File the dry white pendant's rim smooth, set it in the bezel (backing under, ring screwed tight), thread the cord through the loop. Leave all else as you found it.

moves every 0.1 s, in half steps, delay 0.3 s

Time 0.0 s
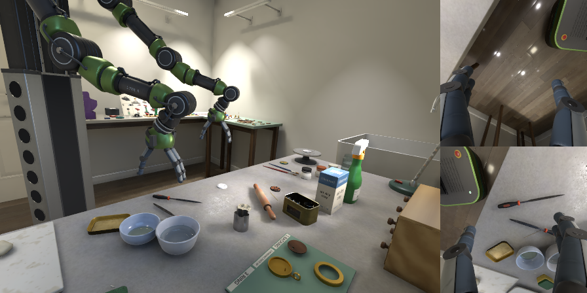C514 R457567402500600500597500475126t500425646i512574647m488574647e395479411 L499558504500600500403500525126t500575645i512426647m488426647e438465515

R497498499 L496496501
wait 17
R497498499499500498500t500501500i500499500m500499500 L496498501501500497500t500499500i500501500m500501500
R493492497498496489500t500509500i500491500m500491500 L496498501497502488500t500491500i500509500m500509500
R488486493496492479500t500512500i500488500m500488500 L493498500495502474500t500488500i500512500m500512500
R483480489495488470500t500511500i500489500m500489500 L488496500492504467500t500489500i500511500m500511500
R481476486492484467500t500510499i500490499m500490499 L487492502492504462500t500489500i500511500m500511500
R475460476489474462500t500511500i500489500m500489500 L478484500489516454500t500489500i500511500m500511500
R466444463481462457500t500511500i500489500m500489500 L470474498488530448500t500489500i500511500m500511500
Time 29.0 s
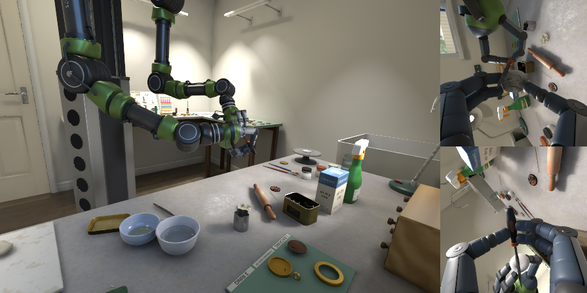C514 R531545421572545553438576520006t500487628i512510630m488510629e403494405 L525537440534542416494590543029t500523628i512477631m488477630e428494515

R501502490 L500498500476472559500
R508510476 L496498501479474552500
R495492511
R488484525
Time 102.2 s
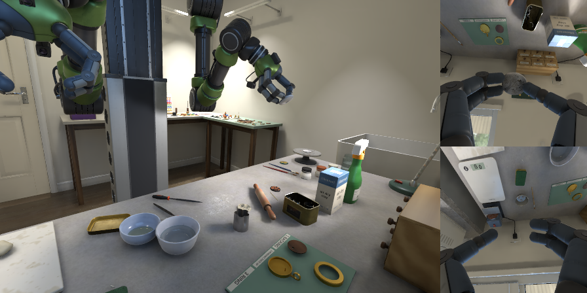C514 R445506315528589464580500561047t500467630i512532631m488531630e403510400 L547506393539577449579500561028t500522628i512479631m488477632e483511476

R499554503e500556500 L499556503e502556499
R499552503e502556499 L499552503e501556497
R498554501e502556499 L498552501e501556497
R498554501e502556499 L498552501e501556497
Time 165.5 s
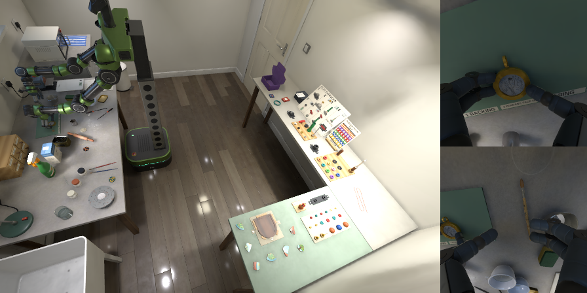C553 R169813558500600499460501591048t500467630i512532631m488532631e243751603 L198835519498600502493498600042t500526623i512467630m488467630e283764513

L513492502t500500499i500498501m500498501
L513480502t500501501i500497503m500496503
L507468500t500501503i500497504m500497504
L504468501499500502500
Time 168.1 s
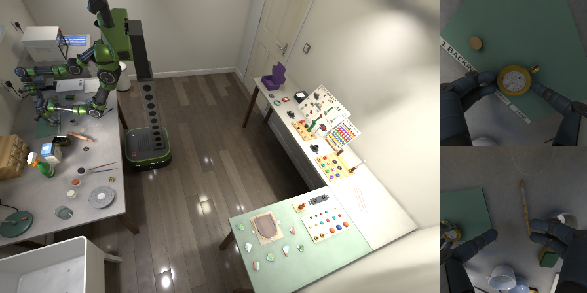C553 R169813557501600500460501591048t500467630i512532631m488532631e243751603 L199833519500600500405500532054t500536633i512464635m488465634e303780520

Lt500498499i500501499m500500499
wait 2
Li500502499
Lt500498499m500501500
hold
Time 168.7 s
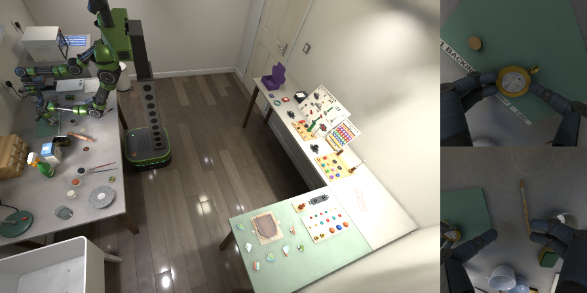C553 R169813557501600500460501591048t500467630i512532631m488532631e243751603 L199833518500600500405500532046t500532630i512468632m488469631e303780520

hold
Lm500501499
hold
Lt500498499
Lt500497498i500503498m500502499
hold
Lt500496498i500504498m500503498
Lt500497499
Li500504499m500504499
Lt500497499i500504499
Lt500496499
Lt500495499i500505499m500504499
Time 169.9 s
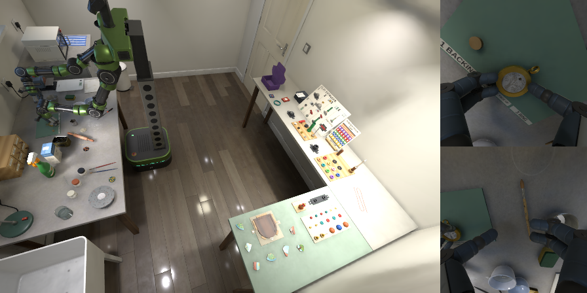C553 R169813557501600500460501591048t500467630i512532631m488532631e243751603 L199833518500600500405500532043t500530629i512469631m488470630e303780520

Lt500495499m500505499
Li500506498
Lt500494498i500507498m500506498
Lm500507498
hold
Lt500492497i500508497m500508497
hold
Lt500491497i500509497
hold
Lt500490496i500510497m500509497
hold
Lt500489495i500511496m500510496
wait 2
L502506501t500487495i500513496m500512496
L502518501
L503530500
L503538500t500486494i500515494m500514495
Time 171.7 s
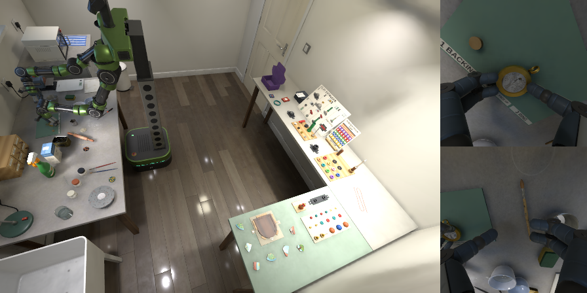C553 R169813557501600500460501591048t500467630i512532631m488532631e243751603 L199833518500600500405500532042t500528628i512469631m488470631e303780520

L503542500500508497500
L504542501500524497500
L506542499501538496500t500486494m500516495
L506540499501548496500
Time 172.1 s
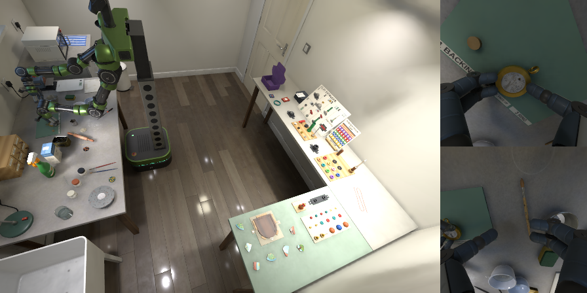C553 R170813557500600499459501591048t500467630i512532631m488532631e243751603 L199834519498600500405498532042t500527627i512468631m488469630e303780520

R498502499 L498502499500492500500t500485495i500518495m500517495
hold
hold
hold
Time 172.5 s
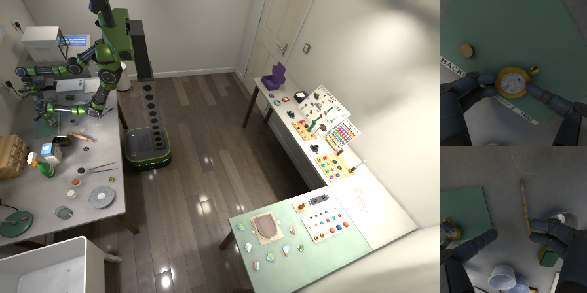C553 R170813558501600500459501591048t500467630i512532631m488532631e243750603 L198834519498600500412498548042t500527625i512468630m488468630e301778519

hold
L503508500
L503520500t500484493
L503532500
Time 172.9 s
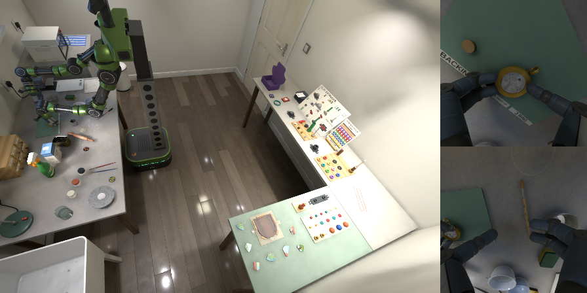C553 R169814557501600500460501591048t500467630i512532631m488532631e243751603 L198834519498600500407498537042t500527627i512468631m488469631e302780520

L504542498
L505546496
hold
L508544496501502496500
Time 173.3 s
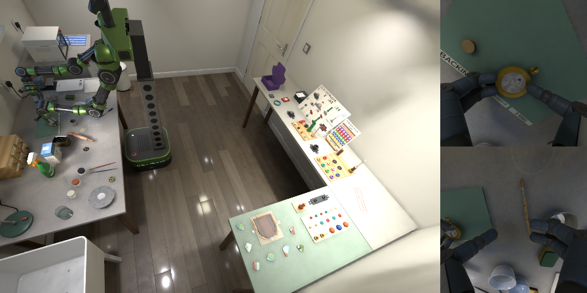C553 R170813557500600499460501591048t500467630i512532631m488532631e243751603 L198834519497600500407497536042t500527626i512468631m488469630e302779520

L508542496501512496500
L508542496501522496500
L508542496500528497500
L508542496498530496500
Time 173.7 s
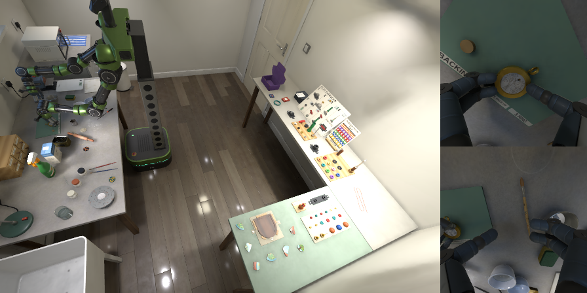C553 R170813558500600499459501591048t500467630i512532631m488532631e243750603 L198834519496600500407497537042t500527625i512467630m488468629e302779520

L510542497498526496500
L498502499500500500500
R498502499
hold
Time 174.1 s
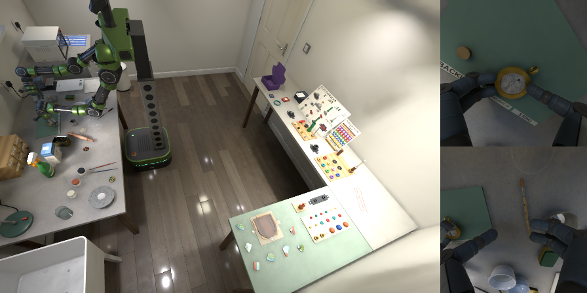C553 R170813558500600499460501591048t500467630i512532631m488532631e243750603 L197834518496600500412497548042t500527625i512468630m488468629e301778519

hold
hold
hold
R503496500 L500502500
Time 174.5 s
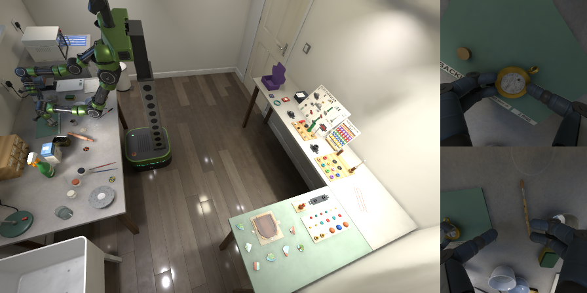C553 R169814557501600500460501591048t500467630i512532631m488532631e243751603 L197834518496600500411497546042t500527626i512468631m488468630e301779519

R503490500e497484498 L500494500e496486499
R503478500e496472499 L500484500e496474499
R502466501e496458499 L500468500e496460499
R503452502e496448499 L502452501e496452499
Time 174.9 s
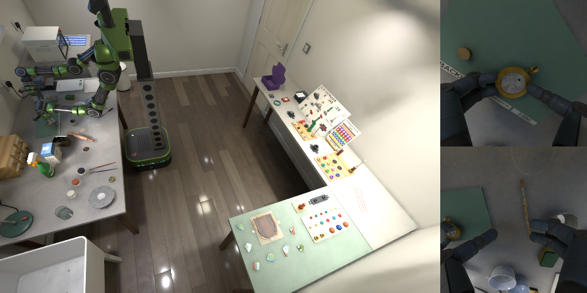C553 R169813557501600500460501591048t500467630i512532631m488532631e243751603 L197834518496600500411496546042t500527627i512468631m488469630e301779519

R506440502e496442499 L504438501t500482491e496446499
R504430501e496438499 L504430501e496442499
R504434501e496436499 L503434500e496440499
R503436500e494436498 L503436500e494440498
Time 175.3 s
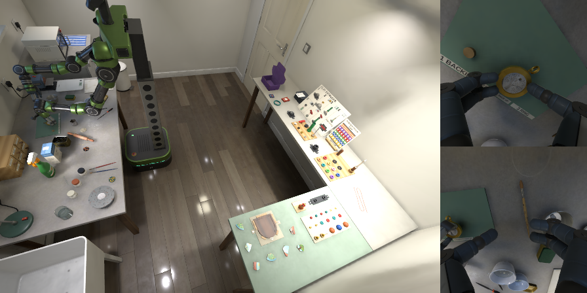C553 R169808557501600500460501591048t500467630i512532631m488532631e243747603 L197829518496600500411497546042t500529628i512470631m488470631e301774519

R503440500e496436499 L502440501e494440498
R503442500e496436499 L502440501e496440499
R504444501e496436499 L502444501e496440499
R504444501e496436499 L503444500e496440499
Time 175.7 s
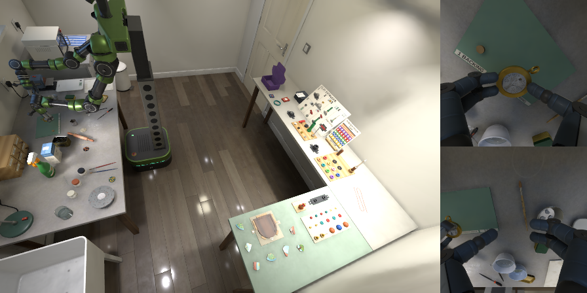C553 R169797557501600500459501591048t500467630i512532631m488532631e243738603 L197818518496600500411497546042t500529628i512470631m488470631e301766519

R503442502e496436499 L503442500e496440499
R502442501e494434498 L503442500e496440499
R502440501e494434498 L503440500e494440498
R503442500e494436498 L502444501e494440498
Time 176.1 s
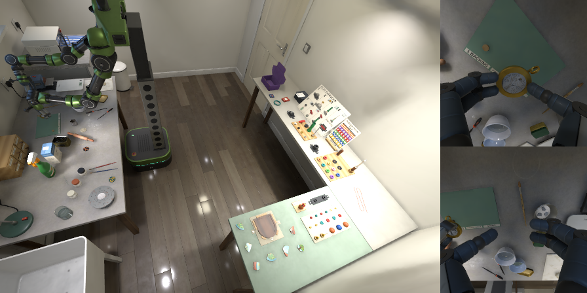C553 R169788557501600500459501591048t500467630i512532631m488532631e244729603 L197809518496600500411497546042t500529628i512470631m488470631e301756519

R504444501e496438499 L502446501e494442498
R504444501e496438499 L502444501e494442498
R504444501e496438499 L503442500e496442499
R504444501e494436498 L503444500e496442499
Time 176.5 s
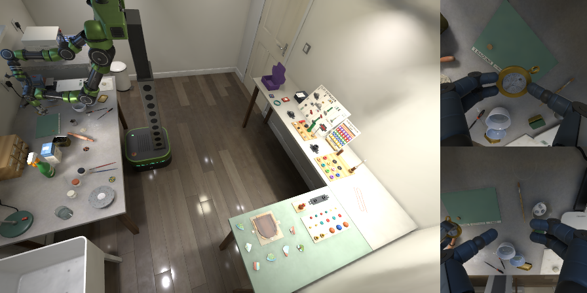C553 R169779557501600500460501591048t500467630i512532631m488532631e243720603 L197800518496600500411497546042t500529628i512470631m488470631e301747519

R504442501e494436498 L503442500e496440499
R504444501e494434498 L503444500e494440498
R504442501e494434498 L502442501e494440498
R504442501e494434498 L502442501e494440498
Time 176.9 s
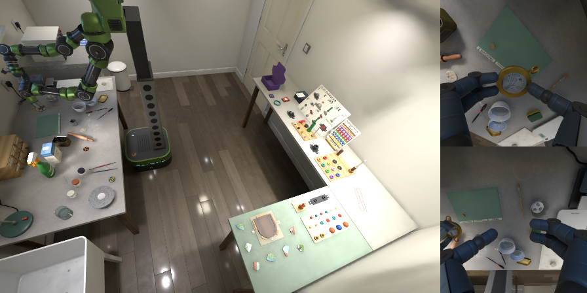C553 R169770557501600500460501591048t500467630i512532631m488532631e243711603 L197792518496600500411497546042t500529628i512470631m488470631e301739519

R503442500e494434498 L502442501e494440498
R504442501e494436498 L503440500e496440499
R504444501e494434498 L503444500e496440499
R503452502e494432498 L503452500e496440499
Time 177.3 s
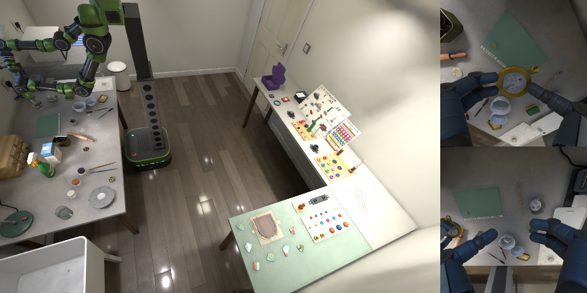C553 R169762557501600500459501591048t500467630i512532631m488532631e243702603 L197783518496600500411497546042t500529628i512470631m488470631e301729519

R503464502e494442498 L504464501e494450498
R503476502e494460498 L504478501e494466498
L502488501
hold
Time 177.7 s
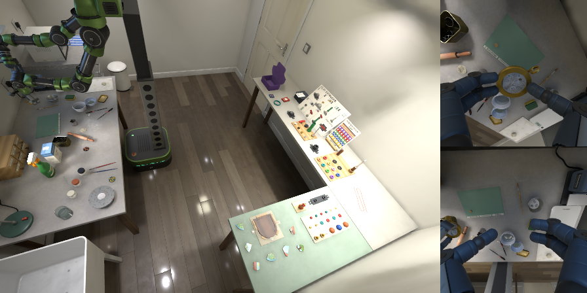C553 R169753557501600500460501591048t500467630i512532631m488532631e244693603 L197774518496600500411497546042t500529628i512470631m488470631e301720519

R503496500
hold
hold
Lt500481490i500515495m500514495
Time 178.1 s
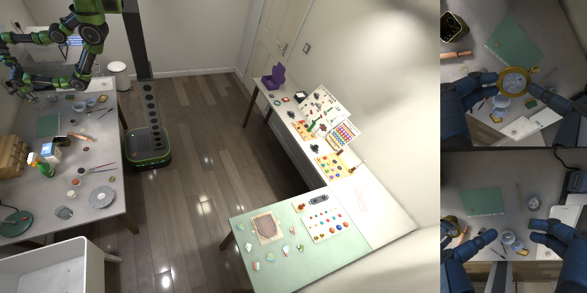C553 R169752557501600500460501591048t500467630i512532631m488532631e243689603 L197773518496600500411497546042t500529628i512470631m488470631e301716519

R504496501500500503500t500496505i500504505m500504505 L509494502500502500500
R508496503497496518500t500488515i500512516m500512516 L534490505500512500500
R512494507494490535500t500481515i500520515m500520515 L562484511500524500500
R517492510492484551500 L588480516500536497500
R525484516496476562500t500490503 L607472520500544497500
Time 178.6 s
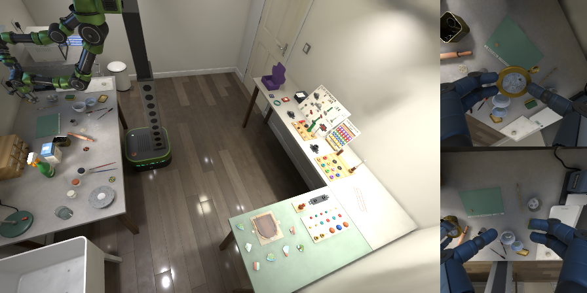C553 R169751557500600500460501591049t500466631i512533632m488533632e243689603 L197773518496600500412497546042t500528627i512469631m488470631e301717519

R529480522501468568500 L622470524500550497500
R531478526508460569500m500501500 L629470524500554497500
R530478527516454569500 L632470524500556497500
R528476529522452567500 L632470524498558496500
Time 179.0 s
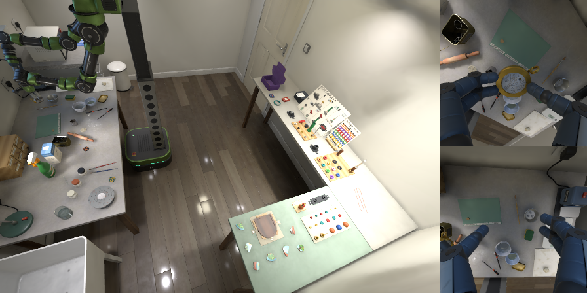C553 R170751558478597495454493588088t500448645i512552647m488552647e256704607 L208770520497600500420497560042t500528627i512469632m488470631e310721520

R530476530528450563500 L634470525499558494500
R530474533533450560500 L632468527499558494500
R532474534535448556500 L622472524499552494500
R532474534540448553500 L585480516500536497500
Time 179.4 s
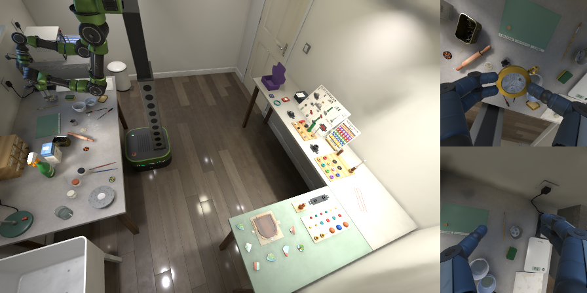C553 R174747563444582492441468574090t500446645i512553647m488553647e272717611 L229765524498600500442498581042t500528627i512469632m488470631e325727521

R531474536544448551500
R529474534547448548500
R528474536550448543500 L504498501
R528472536553448540500
